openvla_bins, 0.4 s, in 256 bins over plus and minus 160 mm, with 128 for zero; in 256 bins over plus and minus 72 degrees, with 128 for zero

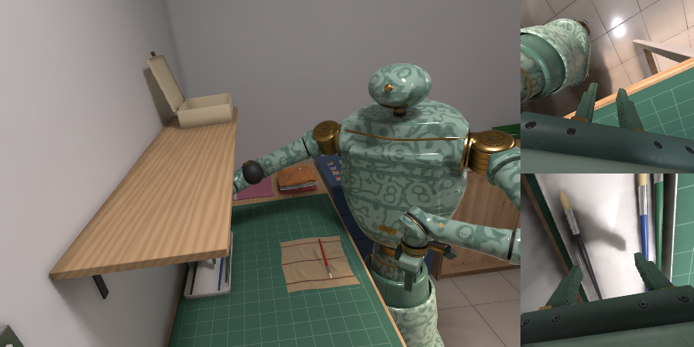R -218 333 1174, 14 89 43, 99 -15 -1, 79. L 437 317 908, 13 89 44, -62 42 -66, 30. Base. Camera 1606, -13 -89 -43

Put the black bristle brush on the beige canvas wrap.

130 147 138 128 128 128 184 128 128 128 128 128 128 69 128 128 128
